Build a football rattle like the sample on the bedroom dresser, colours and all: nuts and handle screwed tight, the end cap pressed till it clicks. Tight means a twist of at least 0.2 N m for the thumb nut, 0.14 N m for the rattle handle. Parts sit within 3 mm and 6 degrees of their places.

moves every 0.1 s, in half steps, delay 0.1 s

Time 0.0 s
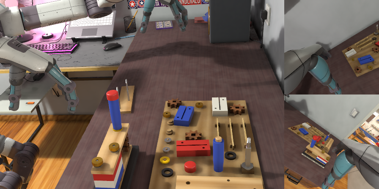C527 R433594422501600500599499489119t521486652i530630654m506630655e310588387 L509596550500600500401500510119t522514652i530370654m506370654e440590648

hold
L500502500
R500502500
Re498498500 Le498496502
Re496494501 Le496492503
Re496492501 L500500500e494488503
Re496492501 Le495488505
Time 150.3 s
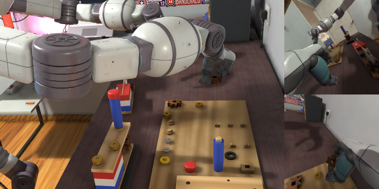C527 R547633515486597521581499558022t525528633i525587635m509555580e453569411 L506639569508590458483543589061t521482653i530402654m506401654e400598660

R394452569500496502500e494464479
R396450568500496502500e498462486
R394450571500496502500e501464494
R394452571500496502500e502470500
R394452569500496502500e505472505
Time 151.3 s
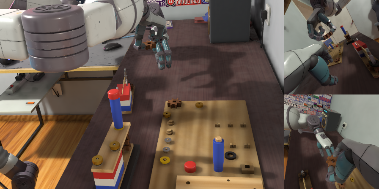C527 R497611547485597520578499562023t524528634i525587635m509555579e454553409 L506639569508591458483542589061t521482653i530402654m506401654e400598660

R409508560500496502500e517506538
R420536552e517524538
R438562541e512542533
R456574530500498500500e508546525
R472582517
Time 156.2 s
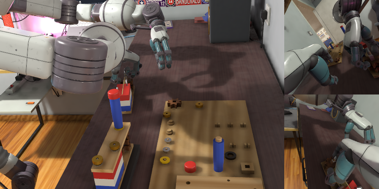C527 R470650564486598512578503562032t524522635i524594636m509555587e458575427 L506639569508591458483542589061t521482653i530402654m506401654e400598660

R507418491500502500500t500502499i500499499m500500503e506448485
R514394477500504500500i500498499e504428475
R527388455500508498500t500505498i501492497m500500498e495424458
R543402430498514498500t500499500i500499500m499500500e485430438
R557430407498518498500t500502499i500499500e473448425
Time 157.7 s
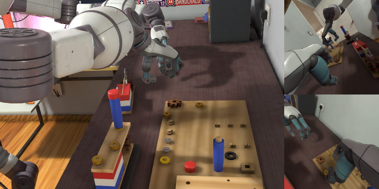C527 R508628505498600510596500528025t524527634i525590635m509554593e440557387 L506639569508591458483542589061t521482653i530402654m506401654e400598660

R572526386495524497500e470508467
R570528387495522497500e475508474
R570528389493522495500e478508477
R570528389493522495500e483508483
R572526388493522497500e488508488
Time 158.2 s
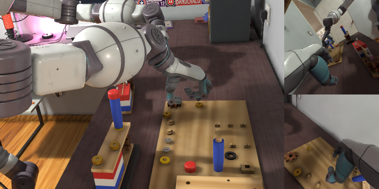C527 R524634480501600507599498510025t524527634i525590635m509554593e433559379 L506639569508591458483542589061t521482653i530402654m506401654e400598660

R572528386493522497500e490508491
R572526388495524497500e495510497
R564534398495522497500e498512500
R553554416495518497500e503520506
R535562443495512497500
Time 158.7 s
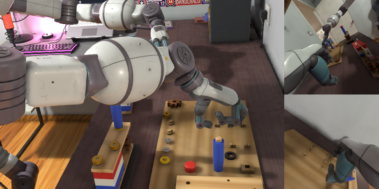C527 R544642449503600501599497489025t524527634i525590635m509554593e431561377 L506639569508591458483542589061t521482653i530402654m506401654e400598660

R518564473
R505548495
R499526504
hold
hold
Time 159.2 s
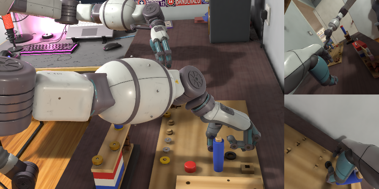C527 R549655442504600499599495484025t524527634i525590635m509554593e432567379 L506639569508591458483542589061t521482653i530402654m506401654e400598660

hold
hold
R500516500
R498530500500502500500
R496534501
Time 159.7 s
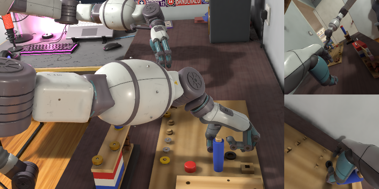C527 R548657442505600499599495484025t524527634i525590635m509554593e432567379 L506639569508591458483542589061t521482653i530402654m506401654e400598660

R498522500
R500512500
hold
hold
hold
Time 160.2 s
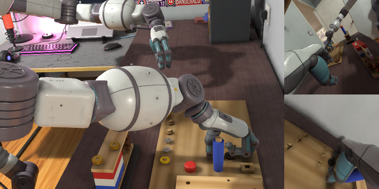C527 R548660442505600499598495483025t524527633i525590635m509554593e432570380 L506639569508591458483542589061t521482653i530402654m506401654e400598660

Rt500502500i500498500
Rt501505500i501495500
hold
Rt500504500i500495500
Ri500495500
Rt500502500i501495500
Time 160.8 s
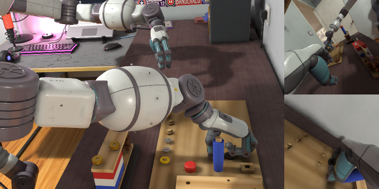C527 R548661442505600499598495483018t524531633i525584635m509554593e432570380 L506639569508591458483542589061t521482653i530402654m506401654e400598660

Rt500502500i501495500
Rt500503500i501495500
Rt500499500i500499500
Rt500501499i500498498m500500498
Rt500502499i500498498m500499496
Rt500504499i500496498
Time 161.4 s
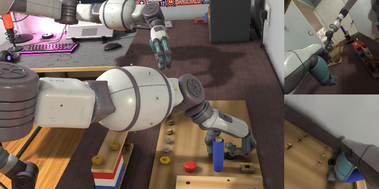C527 R548661442505600499598495483014t524532633i526579635m509554592e432570380 L506639569508591458483542589061t521482653i530402654m506401654e400598660

R500502500m500500496
Rm500500496
Rm500500496
Rm500500496
R500498500
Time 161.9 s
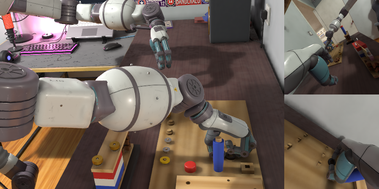C527 R548660442505600499598495483012t524534633i526580635m509554586e432570380 L506639569508591458483542589061t521482653i530402654m506401654e400598660

R500488500i501496499m500500497e502490500
R498472502e499478494
R495450509500498500500t500501499m500501498
R479446534i500497499
R459450570500494500500t500500499i500498499m500501500
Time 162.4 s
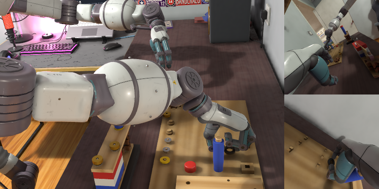C527 R547654443505600499599495484012t524534633i526579635m509554582e432567379 L506640569508591458483542589061t521482653i530402654m506401654e400598660

R438468602500490502500m500500502e510488509
R432476611500490502500i501497499e512490512
R432478613500490502500t500502500i501496499m500500501e517494517
R432478611500490500500m500500499e522498523
R432478611500490500500e525496526
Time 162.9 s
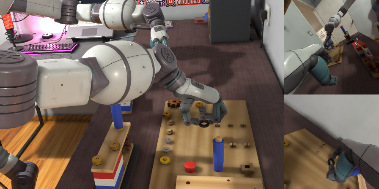C527 R532646468505600500599495491013t525534633i526579635m509555583e433564380 L506640569508591458483543589061t521482653i530402654m506401654e400598660

R432478611500490502500i500496499m500501498e530496533
R434478611500490502500e533498541
R432480611498488502500t500503498e536500545
R434478611500490502500e537500550
R432480611500490502500e540502556
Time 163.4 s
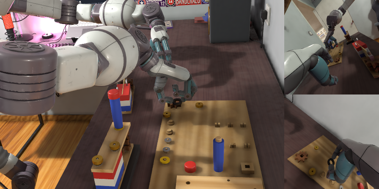C527 R514640495505600500600495500013t525534633i526579636m509556581e441563389 L506639569508591458483542589061t521482653i530402654m506401654e400598660

R432478611500490500500e541500562
R432480611500490500500t499502499e542500568
R434476611500490500500e543500574
R432478611500490502500e542500580
R432480611498490502500e543500586
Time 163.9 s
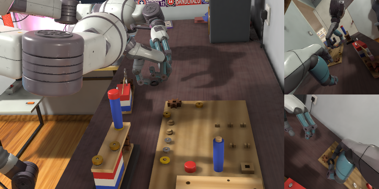C527 R497635523505600501600494508012t524535633i526579636m509556581e451564404 L506640569508591458483542589061t521482653i530402654m506401654e400598660

R434476611500488500500e540496591
R431480609500490500500t500501499e537502595
R431478609500490500500t500502499e533500600
R433486607500490502500t500501499i501497498m500499501e528504603
R438500602500490500500i501496498e523510600
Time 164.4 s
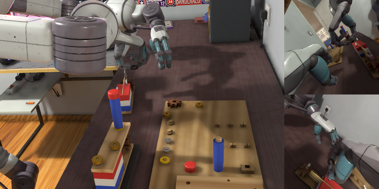C527 R480630550505600501598495517012t524535633i526579636m509556581e460564428 L506639569508591458483542589061t521482653i530402654m506401654e400598660

R453518579500492500500t499501499m500499502e513518579
R473538543i500497499m500500502e504528546
R492538514m500500502e498524514
R498524500
Rm500500501
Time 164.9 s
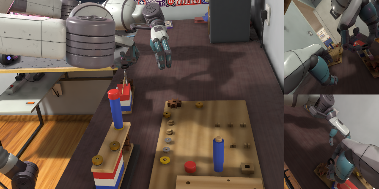C527 R471636563505600501598495521012t524534633i526579636m509555584e463568444 L506640569508591458483542589061t521482653i530402654m506401654e400598660

R500500498
hold
hold
hold
R500500500490500500500
R498500500482500499500
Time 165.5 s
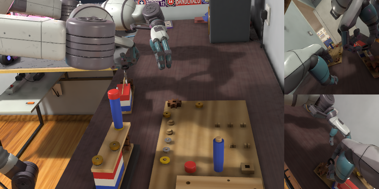C527 R471636563505600501598495521012t524534633i526579636m509555585e463569444 L506639569508591458483542589061t521482653i530402654m506401654e400598660

R497504505482500499500
R496512503488500500500
R498518500
R500522498
R500528500e499510504
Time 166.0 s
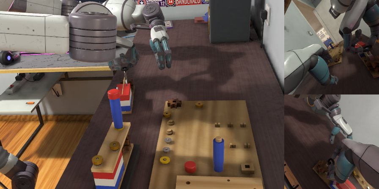C527 R471638563505599490598497521012t524534633i526579636m509555585e463567450 L506639569508591458483542589061t521482653i530402654m506401654e400598660

R500534500e499512504
R500536502e499514504
R500536500
R500530500
R500528498
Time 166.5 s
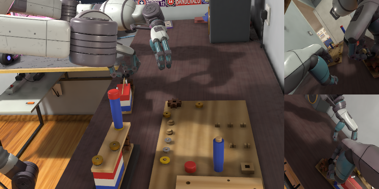C527 R471646563505599490598497521012t524534633i526579636m509555585e463571451 L506640569508591458483542589061t521482653i530402654m506401654e400598660

R500518500
hold
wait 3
Ri500498499
Rt501500500i500499500
Rt500499500i500501500
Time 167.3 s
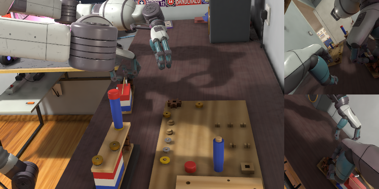C527 R471649563505599490598497521012t524535633i526579636m509555585e463573451 L506639569508591458483542589061t521482653i530402654m506401654e400598660

R500496500
R502472500t500498500i500502500
R504438497500498500500t500498500i500502500e507458491
R511402492500488500500t500495500i499505500e508432474
R517382483500476500500t500492500i499509499m500500504e503418449
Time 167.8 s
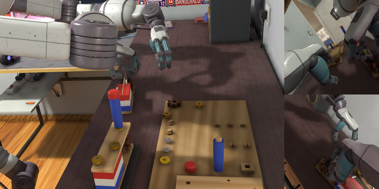C527 R471644563506599490598497522015t524533633i526581636m509555585e463570450 L506640569508591458483542589061t521482653i530402654m506401654e400598660

R533378466502456502500t500491502i499510500m500500506e492416406
R548390451503438504500t500495500i499507499m500500506e479420368
R559424441503428506500m500500504e468442357
R559452443505426507500i500501500m500500503e460456375
R558470446505428507500e460454395
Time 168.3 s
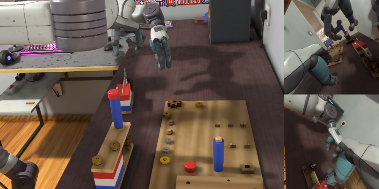C527 R480618554508599493581498559029t524524633i525592635m509554591e461551428 L506640569508591458483542589061t521482653i530402654m506401654e400598660

R555480452505434505500e466462419
R549492455503440506500
R546500460503444506500
R548504459503446506500
R546510460503448506500
